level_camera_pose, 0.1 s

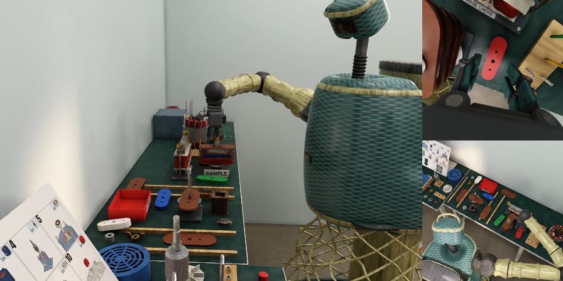R 20 438 1516, 0 100 0, -12 0 99, 55. Base. Camera 534, 0 27 96, 100 -2 0
R505610629500600500488500599055 B500500500

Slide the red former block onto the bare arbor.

R505618629500600500492500600055
